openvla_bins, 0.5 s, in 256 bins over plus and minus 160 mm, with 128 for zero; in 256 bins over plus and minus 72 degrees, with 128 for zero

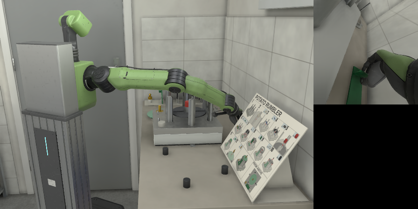R 432 121 1481, 45 85 27, 25 -41 88, 20, tips 16 27 124, 24 62 125, 6 63 125, -10 40 66. Base. Camera 1360, -2 -95 -30

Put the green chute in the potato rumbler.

128 128 128 128 128 128 15 128 133 129 128 122 128 128 123 129 128 128 128 128 128 128
